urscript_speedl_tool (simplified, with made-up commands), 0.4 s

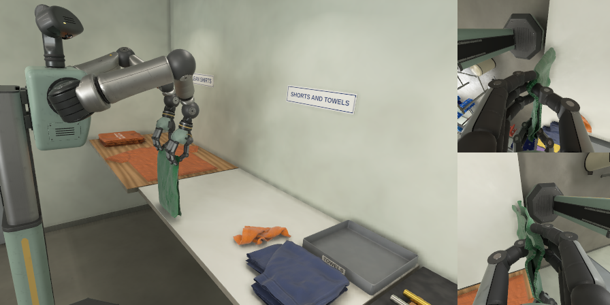R -215 434 1233, -26 95 -15, -79 -30 -54, 3, tips 0 -6 142, 23 4 144, 0 15 147, -23 7 145. L -307 416 1371, -18 95 -27, 82 30 50, 3, tips 0 6 142, 23 -5 144, 0 -14 148, -23 -4 144. Base. Camera 722, 1 30 95, 100 -5 0

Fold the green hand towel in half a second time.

right: speedl(in_tool([0.000, -0.039, 0.007, -0.07, 0.00, 0.00]), a=5)
right: rq_move(255)
right: set_thumb([0.000, 0.000, 0.000])
right: set_index([0.000, 0.000, 0.000])
right: set_middle([0.000, 0.000, 0.000])
right: set_ring([0.000, 0.000, 0.000])
left: speedl(in_tool([0.003, 0.042, 0.008, 0.07, 0.02, 0.01]), a=5)
left: rq_move(255)
left: set_thumb([0.000, 0.000, 0.000])
left: set_index([0.000, 0.000, 0.000])
left: set_middle([0.000, 0.000, 0.000])
left: set_ring([0.000, 0.000, 0.000])
set_base([0.000, 0.000, 0.000])
